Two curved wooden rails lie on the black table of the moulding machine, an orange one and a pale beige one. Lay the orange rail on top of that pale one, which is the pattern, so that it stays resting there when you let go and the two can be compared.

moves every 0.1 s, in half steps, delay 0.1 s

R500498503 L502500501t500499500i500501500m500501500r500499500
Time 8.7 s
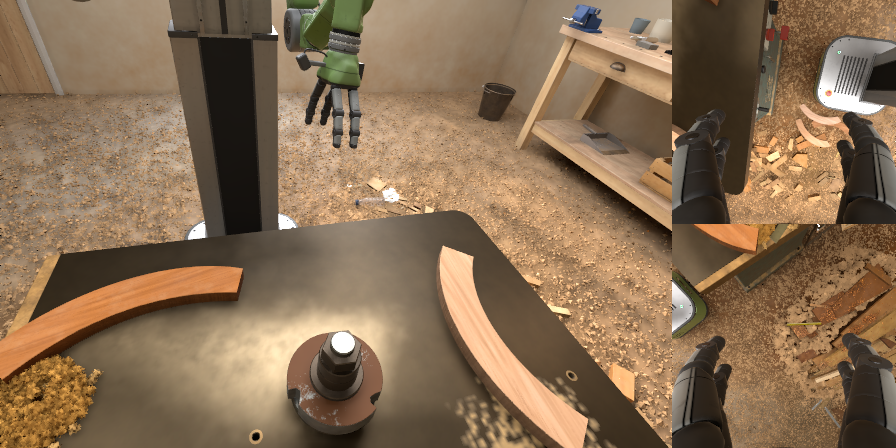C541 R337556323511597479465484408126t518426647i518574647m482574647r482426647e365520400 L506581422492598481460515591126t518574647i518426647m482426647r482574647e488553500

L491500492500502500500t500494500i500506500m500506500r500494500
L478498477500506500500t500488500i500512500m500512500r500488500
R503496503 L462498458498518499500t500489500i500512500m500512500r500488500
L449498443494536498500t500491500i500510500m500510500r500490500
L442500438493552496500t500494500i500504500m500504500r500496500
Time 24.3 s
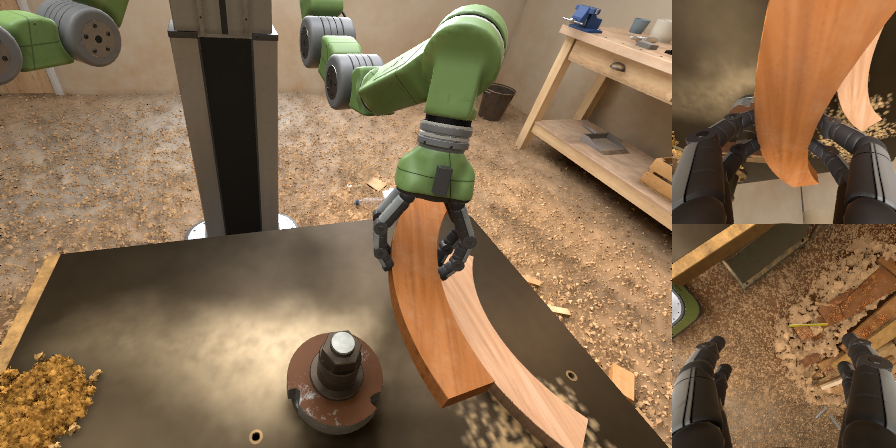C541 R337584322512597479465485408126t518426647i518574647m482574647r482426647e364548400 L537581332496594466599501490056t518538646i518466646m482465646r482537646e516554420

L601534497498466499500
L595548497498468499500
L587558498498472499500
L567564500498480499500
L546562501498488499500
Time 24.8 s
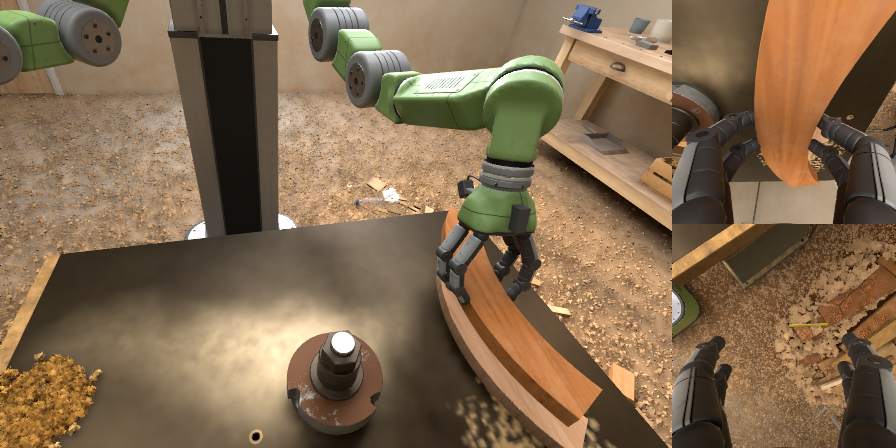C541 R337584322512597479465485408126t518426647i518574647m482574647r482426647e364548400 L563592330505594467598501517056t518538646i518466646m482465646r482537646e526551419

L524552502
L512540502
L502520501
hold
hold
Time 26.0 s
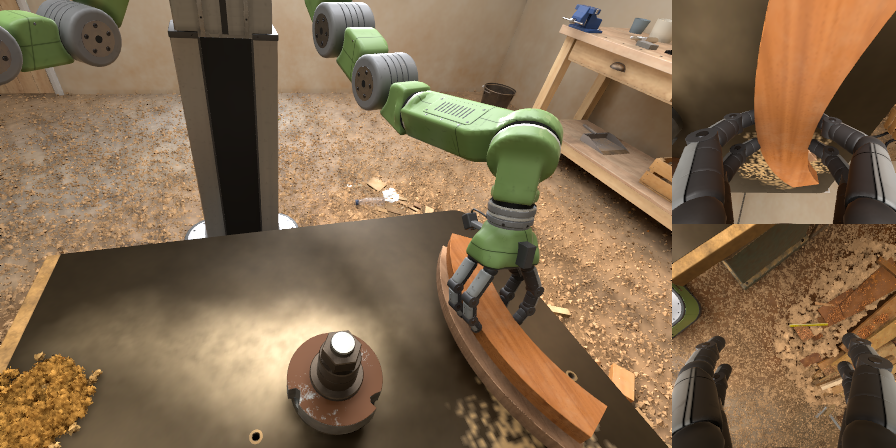C541 R337584322511597479465485408126t518426647i518574647m482574647r482426647e364548400 L569605330507594467597500523056t518538646i518466646m482465646r482537646e528552419

hold
L499506507
L498514509
L499520507
L499518504
L499514504
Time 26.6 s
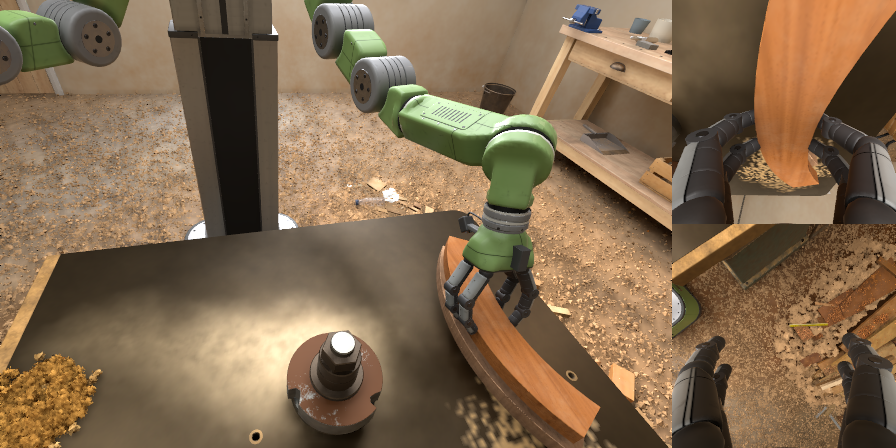C541 R337584323512597479465485408126t518426647i518574647m482574647r482426647e364548400 L569608330507594467597501523056t518538646i518466646m482465646r482537646e528554420

L499508504
L500504503
L500504503
hold
L499498504
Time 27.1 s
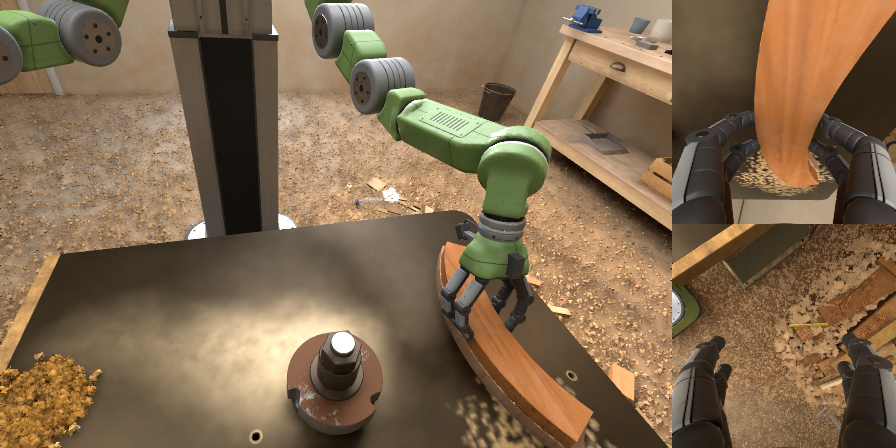C541 R337584323512597479465485408126t518426647i518574647m482574647r482426647e364548400 L569611330507594467597500523056t518538646i518466646m482465646r482537646e528554420

hold
hold
L500500503t500482496i500527493m500528492r500470492
Lt500494500i500510499m500510499r500489499
Lt500501500i500499500m500499500r500501500
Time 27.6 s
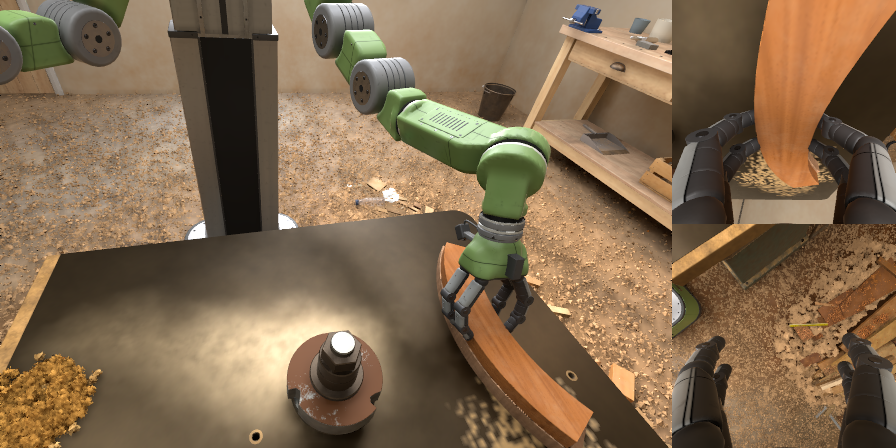C541 R337584323512597479465485408126t518426647i518574647m482574647r482426647e364548400 L569611330508594466597500523057t518538646i518465646m482465646r482537646e528554420

Lt500501500i500499500m500499500r500501500
Lt500501500i500499500m500499500r500501500
Lt500502500i500498500m500498500r500502500
Lt500505500i500493500m500493500r500505500
Lt500509500i500489500m500489500r500509500
Lt500506500i500491500m500491500r500507500
Lm500495500r500504500
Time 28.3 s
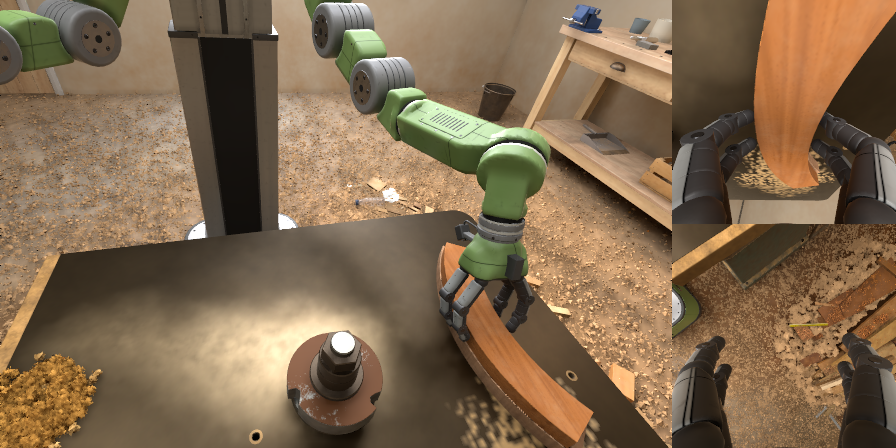C541 R337584323512597479465485408126t518426647i518574647m482574647r482426647e364548400 L569612330507594467597500523072t518545647i518458646m482457647r482544647e528554420

L501494506m500499500
L501480506
L499462507498500499500
L494440513497498495500
L488428524495498491500
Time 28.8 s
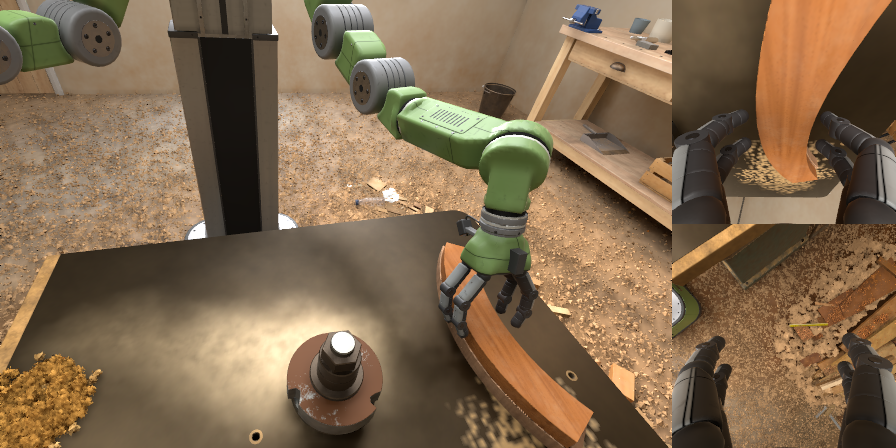C541 R337584323512597479465485408126t518426647i518574647m482574647r482426647e364548400 L569608331508594466597500523079t518548647i518453646m482453647r482547647e528555420

L480426538492498488500
L475434549489498486500
L472444560489498486500
L470452566492498488500
L472466560495500493500
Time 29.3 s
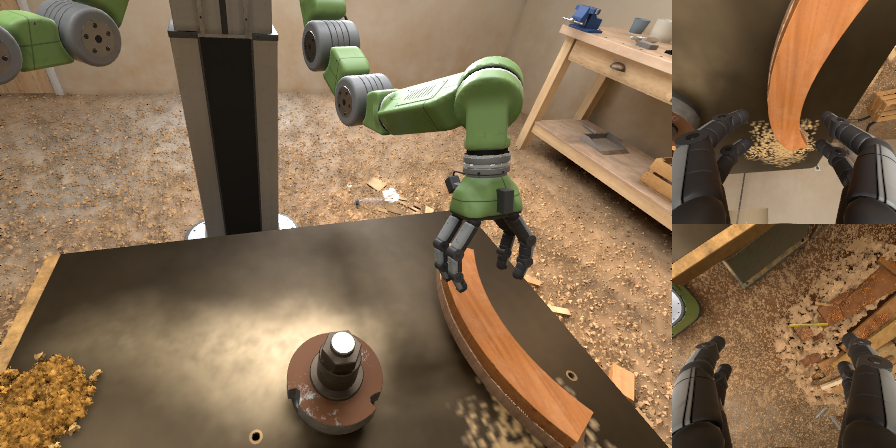C541 R337584323512597479465485408126t518426647i518574647m482574647r482426647e364548400 L564590340519589458596491525079t518548647i518453646m482453647r482547647e521567430

L478478546
L490488525
hold
L500500503
hold
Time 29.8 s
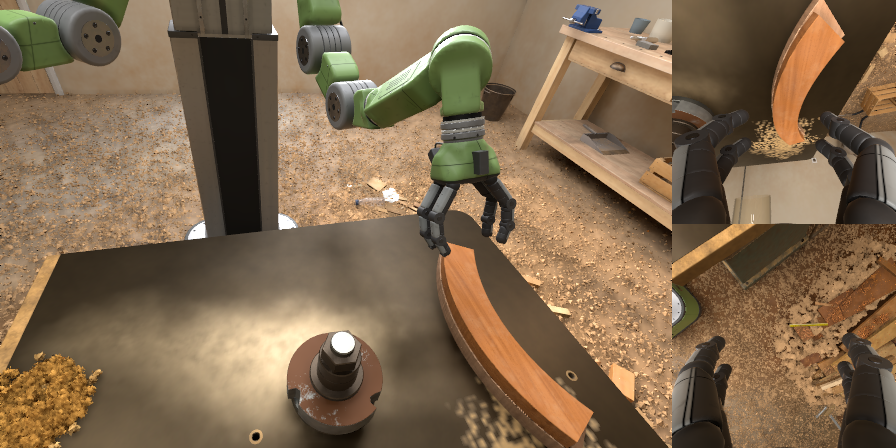C541 R337584323512597479465485408126t518426647i518574647m482574647r482426647e364548400 L559585350522587456596489525079t518548647i518453646m482453647r482547647e517571436

hold
hold
hold
hold
hold
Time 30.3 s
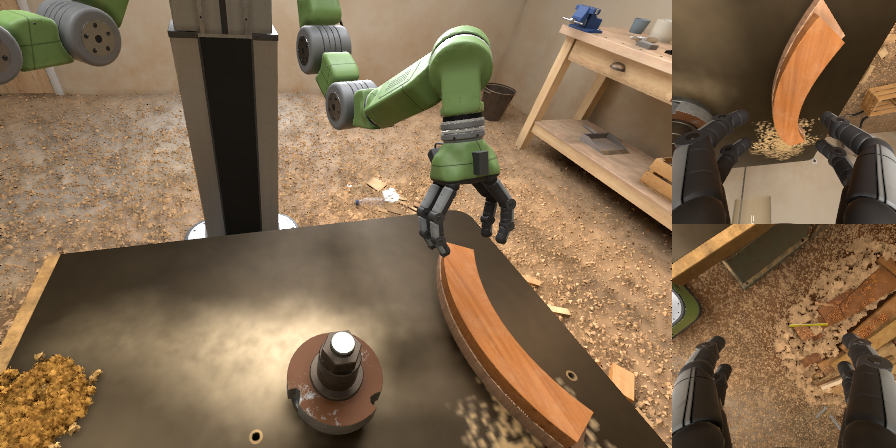C541 R337584323512597479465485408126t518426647i518574647m482574647r482426647e364548400 L559585350521587456596489525079t518548647i518453646m482453647r482547647e517571436

hold
hold
hold
hold
hold
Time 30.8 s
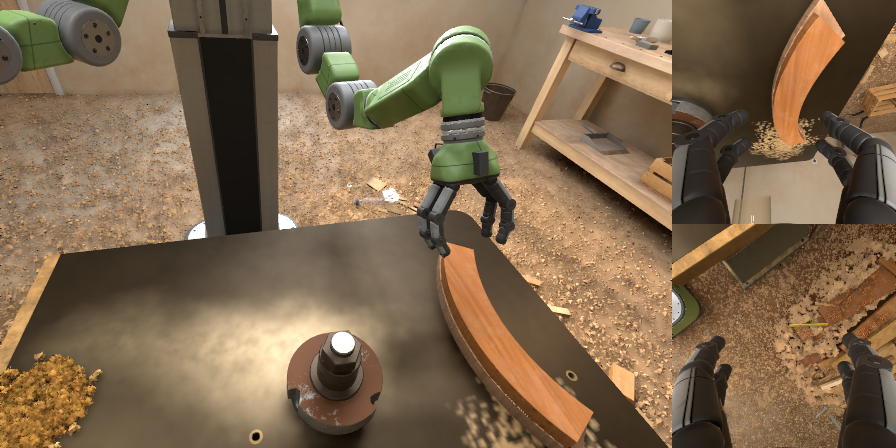C541 R337584323512597479465485408126t518426647i518574647m482574647r482426647e364548400 L559585350521587457596489525079t518548647i518453646m482453647r482547647e517571436

done
